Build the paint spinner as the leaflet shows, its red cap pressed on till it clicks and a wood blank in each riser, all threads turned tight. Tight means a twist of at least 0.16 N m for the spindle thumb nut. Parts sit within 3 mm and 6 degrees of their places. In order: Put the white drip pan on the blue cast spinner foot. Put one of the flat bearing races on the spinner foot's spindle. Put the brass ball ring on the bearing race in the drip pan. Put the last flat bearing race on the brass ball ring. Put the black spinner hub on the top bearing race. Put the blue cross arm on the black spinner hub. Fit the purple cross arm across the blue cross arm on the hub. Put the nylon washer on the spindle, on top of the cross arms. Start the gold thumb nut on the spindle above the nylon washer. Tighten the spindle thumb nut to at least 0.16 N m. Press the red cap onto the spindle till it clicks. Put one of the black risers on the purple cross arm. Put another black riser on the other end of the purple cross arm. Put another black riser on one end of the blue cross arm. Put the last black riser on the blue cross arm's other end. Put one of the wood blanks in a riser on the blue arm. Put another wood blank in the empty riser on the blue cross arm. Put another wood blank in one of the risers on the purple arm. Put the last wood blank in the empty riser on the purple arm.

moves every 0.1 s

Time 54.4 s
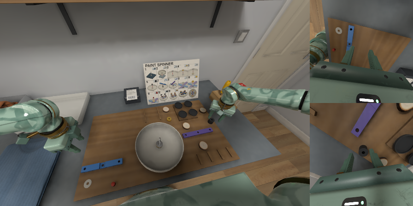C546 R592638341500600499412501548047e623547286 L420611295500600501481499598042e367539247 E488547

hold
R499505501
R498514505
R498519505
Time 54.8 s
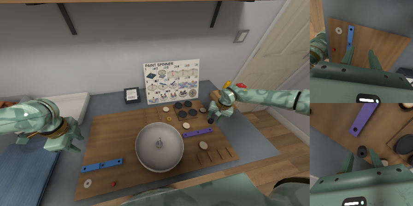C546 R592642343500600499412501548047e622549288 L420611295500600501481499598042e367539247 E488547

R499516503
R500509500
R500503499
hold
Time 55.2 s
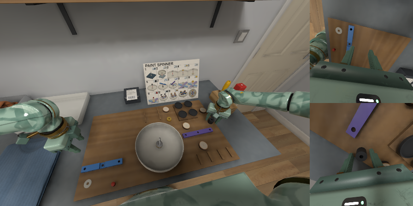C546 R592646343500600499412501548047e620551289 L420611295500600501481499598042e367539247 E488547

hold
R500500500500500500471
hold
hold
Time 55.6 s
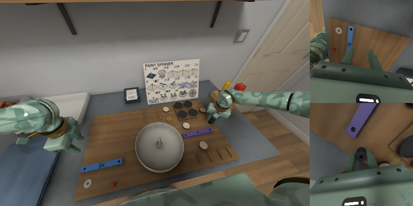C546 R592646343500600499412501548030e620551289 L420611295500600501481499598042e367539247 E488547

hold
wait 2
R494490497
R486481493500499500500
R475476488500497500500
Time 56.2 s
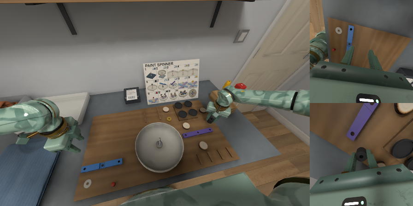C546 R587640341500600499412500547030e621549288 L420611295500600501481499598042e367539247 E488547

R465476483500496500500
R459477480500495500500
R456478479499495500500
R455480479499495500500
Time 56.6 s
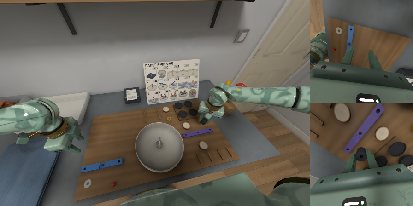C546 R569630333500600499409501541030e621547290 L420611295500600501481499598042e367539247 E488547

R455481479500495500500e487495516
R455482478500495500500e485494518
R455483478499494501500
R454484479499494501500
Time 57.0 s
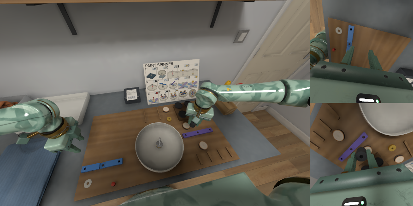C546 R549622323500600499405501533030e614545297 L420611295500600501481499598042e367539247 E488547

R454484479500495500500
R453485478500495500500
R453486478500495501500
R454487479500494501500
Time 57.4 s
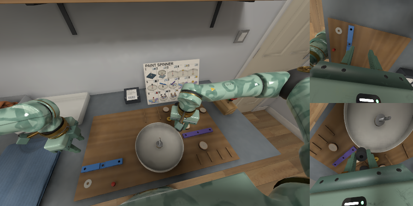C546 R528616314500600499403500525030e601544308 L420611295500600501481499598042e367539247 E488547

R454489478499494500500
R455492479499495500500
R457495480500495501500
R468501485500496501500
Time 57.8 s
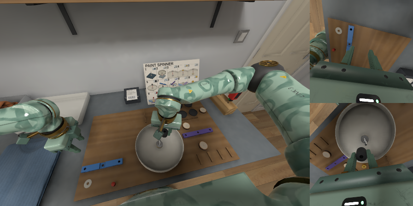C546 R509613305501600499401501517030e581544318 L420611295500600501481499598042e367539247 E488547

R481505490
R492504495500499501500
hold
R500500500
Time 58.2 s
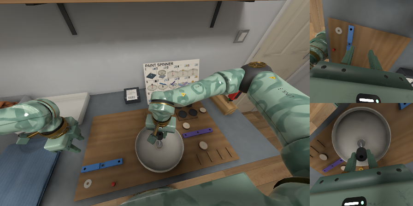C546 R505615304500600499401500516030e575546319 L420611295500600501481499598042e367539247 E488547

hold
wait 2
R501504499
R501509499
R500511500
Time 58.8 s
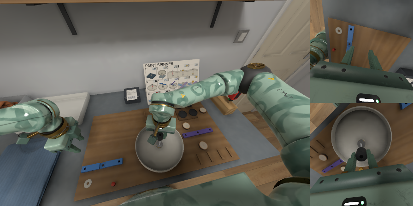C546 R505616303500600499401500516030e575547319 L420611295500600501481499598042e367539247 E488547

R500512500
R500514500
R500515500
R500514500
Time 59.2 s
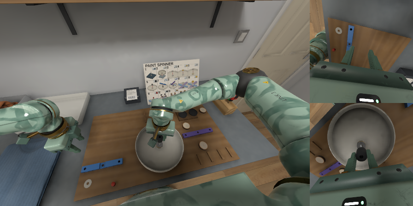C546 R505623303500600499401500516030e575551318 L420611295500600501481499598042e367539247 E488547

R501514500
R500521500
R500525500
R500520500
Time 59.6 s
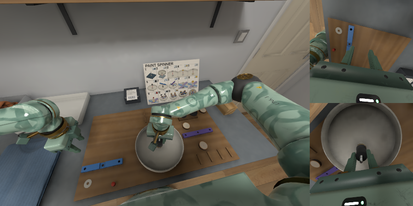C546 R505632303500600499401500516030e574556318 L420611295500600501481499598042e367539247 E488547

R500512500
R500506500
hold
hold
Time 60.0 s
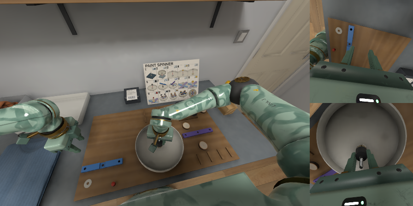C546 R505635303500600499401500516030e574558317 L420611295500600501481499598042e367539247 E488547

R500501500500500500516
R500500500
hold
hold
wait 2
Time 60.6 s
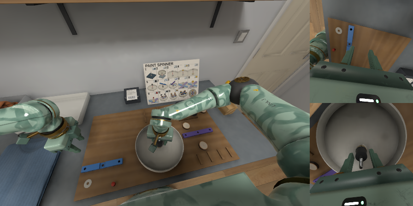C546 R505635303500600499401500516046e574558317 L420611295500600501481499598042e367539247 E488547

hold
R501488500 L506508495
R501475499 L513518490
R500466499 L519528486
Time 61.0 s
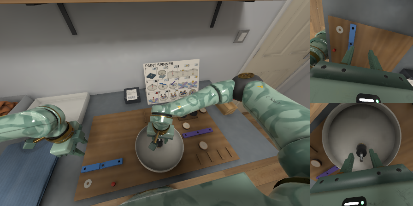C546 R505628303500600499401500516046e574554318 L423617292500600501480499598042e367541249 E488547

R502462500500501500500 L524536482
R510465502500504500500 L526541481
R520472505500508500500 L524540482
R530480508500512500500 L517532487
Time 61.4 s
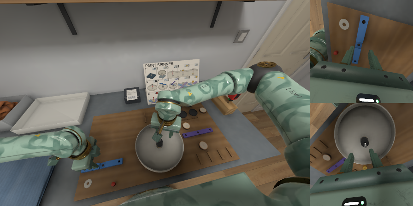C546 R512614305499600499403500524046e581545318 L434635284500600501481499598042e372551256 E488547

R538486511499516499496e542494486 L510523492
R542491511499517499500 L505511496
R543495511500518499500 L501503499
R542496512500518500500
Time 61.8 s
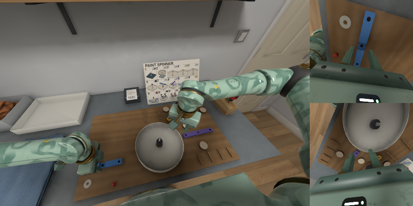C546 R530610310500600499413500549042e600543309 L436639283500600501481499598042e373555257 E488547

R542498512500517500500
R542499512500517499500
R542500512500518499500
R542500512500518499500
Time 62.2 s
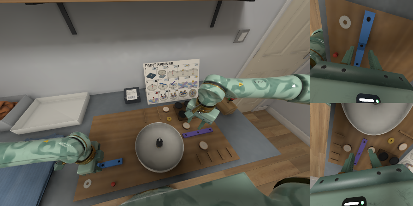C546 R549609316499600499429500571042e616542296 L436639283500600501481499598042e373555257 E488547

R543501511500518499500
R543502511500518499500
R542502512500518499500
R542502512500517499500
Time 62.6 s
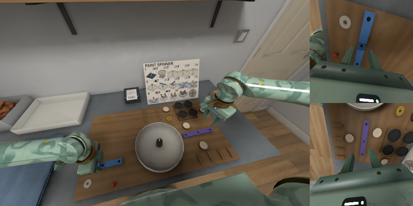C546 R568610321500600499451501587042e626542282 L435639283500600501481499598042e373555257 E488547

R541503512500517499500
R541503512500517500500
R539503511500516500500
R532503508501514499500
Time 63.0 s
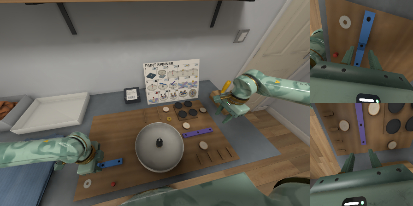C546 R585612326499600498475501597042e631541273 L435639283500600501481499598042e373555257 E488547

R522502506501510499500
R511501503
hold
R500500500
hold
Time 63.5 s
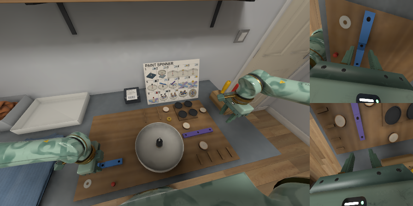C546 R590612327500600499481501598042e632541270 L435639283500600501481499598042e373555257 E488547

hold
hold
L499509500
L499518500
L499518499
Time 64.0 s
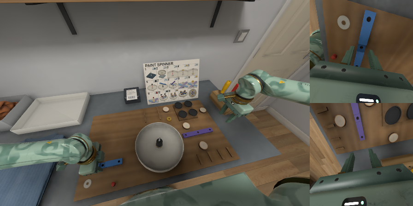C546 R590612327500600499481501598042e632541270 L435643283500600501481499598042e374557257 E488547

L499513499
L500506499
hold
L500500500
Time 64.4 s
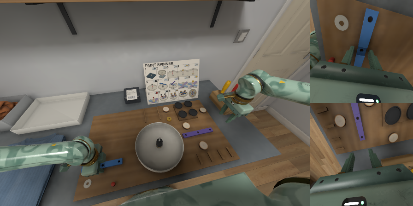C546 R590612327500600499481501598042e632541270 L435647283500600501481499598042e375559257 E488547

L500500500500500500470
hold
hold
hold
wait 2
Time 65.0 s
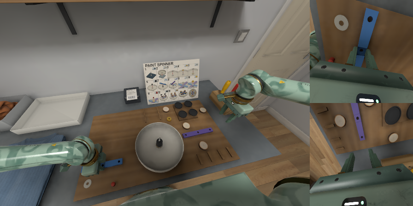C546 R590612327500600499481501598042e632541270 L435647283500600501481499598025e375559257 E488547

L501488500
L505476501
L514467505
L524463508
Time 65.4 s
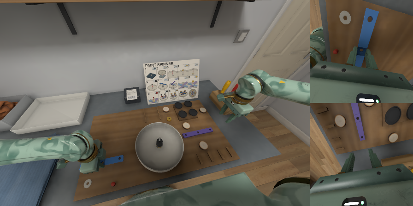C546 R590612327500600499481501598042e632541270 L440635285501600501480499598025e375555260 E488547

L533464511
L538469512
L541474513
L543478514
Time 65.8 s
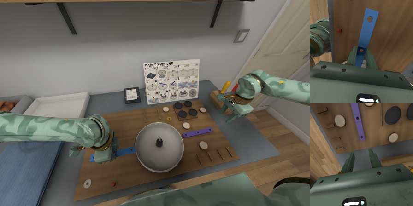C546 R590612327500600499481501598042e632541270 L457622290500600501481499598025e386548275 E488547

L545481515500500500500
L547483515
L547485515
L547487515
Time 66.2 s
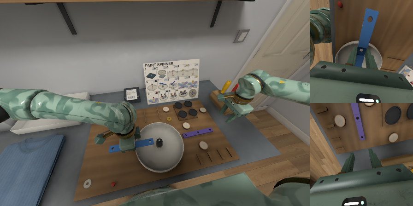C546 R590613327500600499481501598042e632541270 L478615296500600501480499598025e405543289 E488547

L547490516500500500500
L548493516
L547497516
L544501514
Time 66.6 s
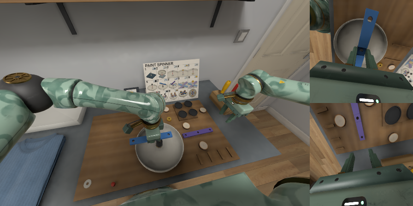C546 R590613327500600499481501598042e632541270 L499613303499600500480500598025e426541296 E488547

L532506510
L518509507
L507507503
hold
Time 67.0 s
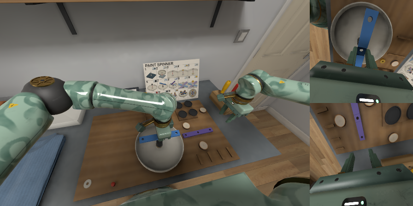C546 R590613327500600499481501598042e632541270 L507615305500600500480500598025e436544297 E488547

hold
hold
L500504500
L499509500
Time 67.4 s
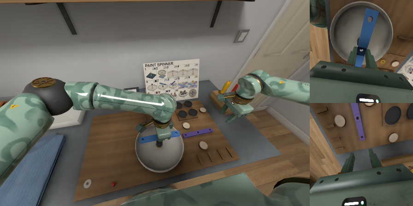C546 R590613327500600499481501598042e632541270 L507617305500600500480500598025e436544297 E488547

L499511499
L499512500
L500514500
L500515499
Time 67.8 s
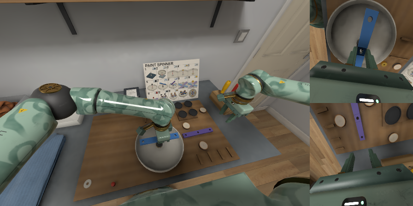C546 R590613327500600499481501598042e632541270 L507623305500600500480500598025e437548297 E488547

L500513499
L500511500
L500509500
L500508500
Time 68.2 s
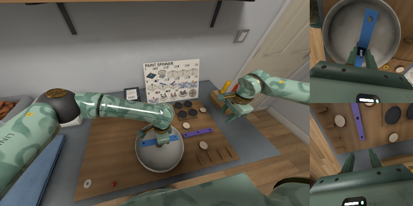C546 R590612327500600499481501598042e632541270 L507628305500600500480500598025e437552296 E488547

L499505500
hold
hold
L500501500500500500515
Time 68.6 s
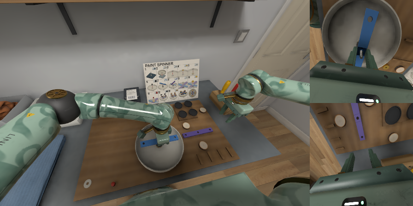C546 R590613327500600499481501598042e632541270 L507628305500600500481500598025e437553296 E488547

L500500500
R500499500
hold
hold
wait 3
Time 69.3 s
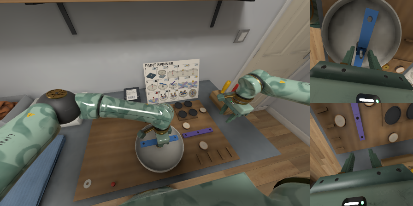C546 R590612327500600499481501598042e632541270 L507628305500600500481500598040e437553296 E488547

R494508498 L500487499
R487519497 L499475499
R480529496 L496473500
R474537495 L492475499500498500500
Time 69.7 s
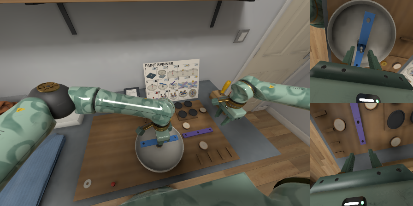C546 R584620326500600499481501598042e630543274 L506620305500600501481499598040e435547297 E488547

R473541495500499500500 L478479497500494500500
R476540494e486511523 L463485495500491500508
R482532496 L452490493499489500500
R490522498 L448493492499488501500e451492487
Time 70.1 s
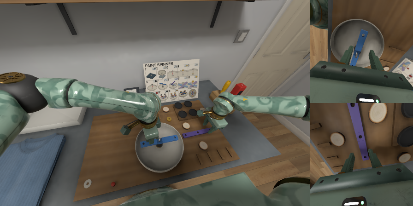C546 R574638324500600498480502598042e624549284 L492613303501600501469499595048e421540295 E488547

R496512498 L446495492499488501500
L447496492499488500500
L446498491499487500500
L445499491499487501500
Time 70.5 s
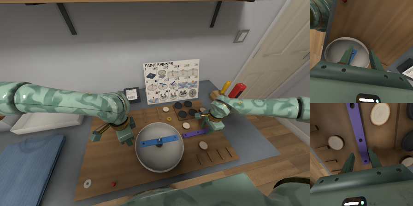C546 R573641324500600499480501598042e623550285 L468611300501600501451500587048e398537285 E488547

L447499492500488501500
L447500493500488501500
L446500492499487500500
L446500492499487500500
